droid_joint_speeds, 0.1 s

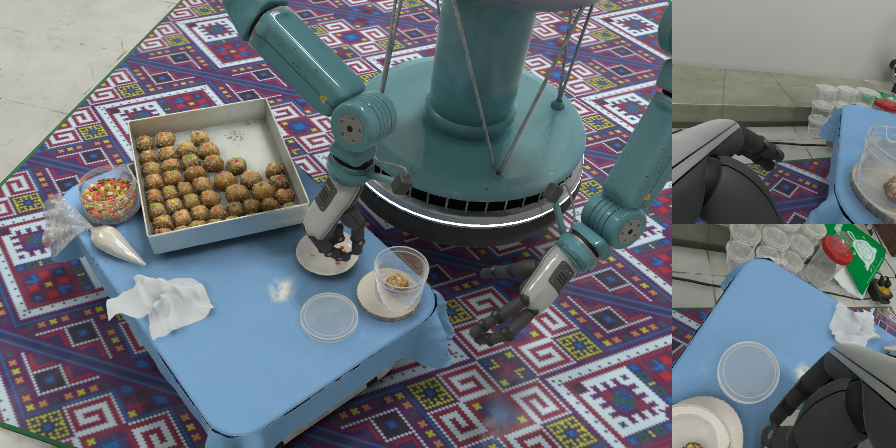R joints 46 23 -76 83 12 -73 124, 435 -120 86, -19 33 -93, 56 -74 -38, 0, tips 16 37 124, 16 56 125, 6 44 72. L joints 30 13 -50 33 0 32 76, 428 90 32, 3 -76 -65, -100 -3 0, 96, tips 15 12 123, 21 -106 124, 4 -106 125. Torso joints 25. Camera 1102 39 851, -67 -18 -72, -28 96 2

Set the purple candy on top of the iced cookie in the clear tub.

[0.08, 0.07, -0.20, 0.14, -0.19, 0.03, -0.39, 1.00, 0.000, 0.000, 0.000, 0.000, 0.000, 0.000, 0.000, 0.000, 0.000, 0.00, 0.00, 0.00, 0.01, 0.00, 0.00, 0.00, 0.00, 0.000, 0.000, 0.000, 0.000, 0.000, 0.000, 0.000, 0.000, 0.000, 0.000]
